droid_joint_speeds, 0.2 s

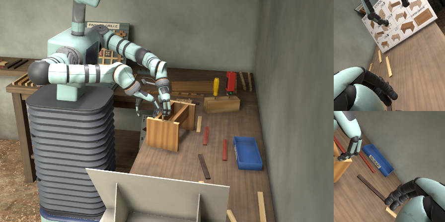R joints 15 101 -7 113 103 -58 37, 465 -408 250, 1 1 -100, 99 17 1, 44, tips 13 11 104, 17 67 106, 4 68 105. L joints 87 -2 -56 56 77 -67 30, 511 -244 187, 3 -7 -100, -50 86 -7, 18, tips 13 -24 104, 18 -54 105, 3 -55 105. Torso joints 241. Base. Camera 744 -1772 893, -13 90 -41, 99 15 2

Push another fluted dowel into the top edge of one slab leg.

[-0.01, 0.01, 0.01, 0.00, 0.01, 0.01, -0.01, 0.45, 0.000, 0.000, 0.000, 0.000, 0.000, 0.000, 0.000, 0.000, 0.000, -0.03, -0.01, -0.14, -0.05, -0.02, 0.16, -0.03, 0.78, 0.000, 0.000, 0.000, 0.000, 0.000, 0.000, 0.000, 0.000, 0.000, -0.001, 0.000, 0.000, 0.00]
